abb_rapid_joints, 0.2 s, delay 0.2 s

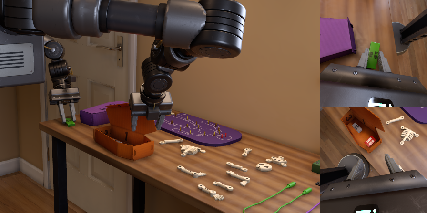R joints 87 51 -113 129 -36 -20 -91, 434 -174 931, 23 50 -84, 91 -42 0, 62. L joints 68 57 -102 91 -47 23 -159, 435 318 819, -12 -59 -80, -98 20 0, 27. Torso joints 788. Base. Camera -293 -1142 1328, 60 75 -27, 79 -62 3
T_ROB_R: MoveAbsJ [86.8,50.9,-112.7,128.8,-36.1,-20.1,-91.3], vmax, fine, tool0;
T_ROB_R: g_MoveTo 62.5;
T_ROB_L: MoveAbsJ [68.4,57.3,-102.4,90.9,-46.6,22.7,-158.6], vmax, fine, tool0;
T_ROB_L: g_MoveTo 27.3;
Set_torso [788.0];
Set_base [0.0,0.0,0.0];

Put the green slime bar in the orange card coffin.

T_ROB_R: MoveAbsJ [86.6,50.9,-112.7,128.6,-36.0,-20.0,-91.4], vmax, fine, tool0;
T_ROB_L: MoveAbsJ [74.5,62.6,-97.8,110.7,-46.7,12.3,-135.3], vmax, fine, tool0;
T_ROB_L: g_MoveTo 24.7;
Set_torso [788.9];
